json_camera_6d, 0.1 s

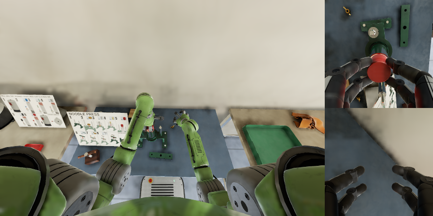R 138 71 876, -8 -17 98, 69 -72 -6, 47, tips 18 -32 146, 18 31 146, -18 32 147, -18 -31 146. L -80 120 702, 0 58 81, -18 80 -57, 21, tips 19 19 146, 18 -19 146, -18 -18 146, -18 18 146. Base. Head 0 54. Camera 885, 0 -58 -81
{"right": {"position": [0.138, 0.071, 0.876], "rotation": [-0.717, -0.674, -0.175, 0.691, -0.720, -0.061], "gripper": 0.047, "thumb": [0.018, -0.032, 0.146], "index": [0.018, 0.031, 0.146], "middle": [-0.018, 0.032, 0.147], "ring": [-0.018, -0.031, 0.146]}, "left": {"position": [-0.080, 0.120, 0.702], "rotation": [0.984, 0.142, -0.104, -0.177, 0.801, -0.571], "gripper": 0.021, "thumb": [0.019, 0.019, 0.146], "index": [0.018, -0.019, 0.146], "middle": [-0.018, -0.018, 0.146], "ring": [-0.018, 0.018, 0.146]}, "base": [0.000, 0.000, 0.000], "head": [-0.001, 0.950]}

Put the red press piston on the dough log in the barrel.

{"right": {"position": [0.138, 0.071, 0.876], "rotation": [-0.718, -0.674, -0.174, 0.691, -0.720, -0.061], "gripper": 0.047, "thumb": [0.018, -0.032, 0.146], "index": [0.018, 0.031, 0.146], "middle": [-0.018, 0.032, 0.147], "ring": [-0.018, -0.031, 0.146]}, "left": {"position": [-0.080, 0.123, 0.707], "rotation": [0.984, 0.142, -0.104, -0.176, 0.802, -0.571], "gripper": 0.007, "thumb": [0.018, 0.003, 0.139], "index": [0.019, 0.004, 0.136], "middle": [-0.017, 0.004, 0.137], "ring": [-0.017, -0.003, 0.137]}, "base": [0.000, 0.000, 0.000], "head": [-0.001, 0.950]}
